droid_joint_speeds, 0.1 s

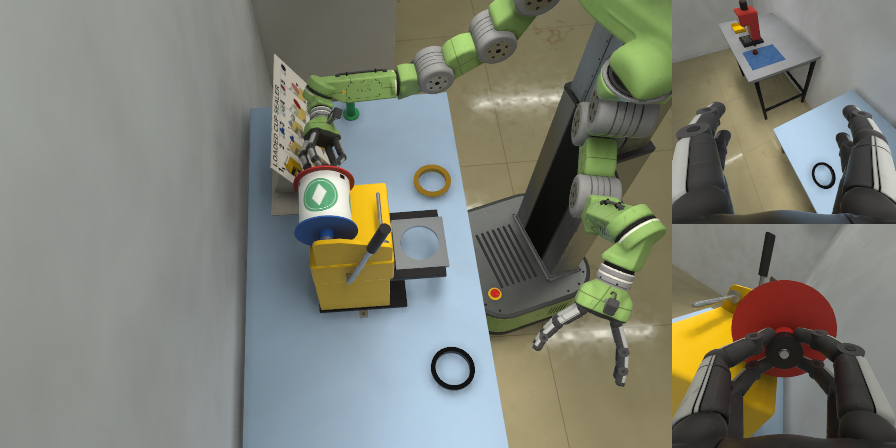R joints 10 25 21 48 121 -102 0, 663 -41 390, 26 97 0, 78 -21 59, 18, tips 19 -16 145, 18 18 145, -18 19 145, -18 -18 146. L joints 62 -26 89 82 50 -112 117, 364 608 532, 57 58 -59, 71 -70 0, 126, tips 18 74 147, 18 -74 147, -18 -74 147, -18 74 147. Torso joints 761. Base. Camera 811 810 1667, -9 -48 -87, -95 31 -7

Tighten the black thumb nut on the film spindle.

[0.00, -0.09, 0.25, -0.22, -0.01, 0.02, 2.03, 0.97, 0.000, 0.000, 0.000, 0.000, 0.000, 0.000, 0.000, 0.000, 0.000, 0.000, 0.000, 0.000, 0.00, 0.00, 0.00, 0.00, 0.00, 0.00, 0.00, 0.00, 0.000, 0.000, 0.000, 0.000, 0.000, 0.000, 0.000, 0.000, 0.000, 0.000, 0.000, 0.000, 0.000, 0.000, 0.000, 0.00]
